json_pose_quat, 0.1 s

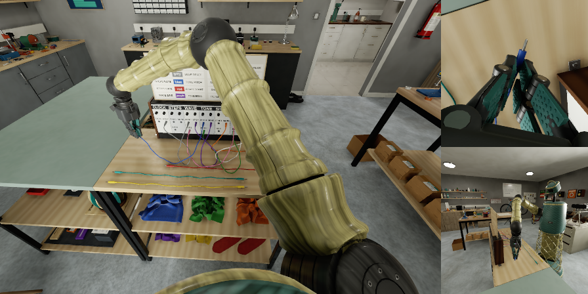R 939 -160 97, 1 0 -100, 31 -95 1, 8. Base. Head -37 40. Camera 118 -52 622, 61 -46 -65, -60 -80 0
{"arm": {"position": [0.939, -0.160, 0.097], "rotation": [0.002, 0.987, 0.159, 0.006], "gripper": 0.008}, "base": [0.000, 0.000, 0.000], "head": [-0.645, 0.705]}

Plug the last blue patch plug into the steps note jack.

{"arm": {"position": [0.927, -0.174, 0.135], "rotation": [0.000, 0.998, 0.055, 0.003], "gripper": 0.000}}
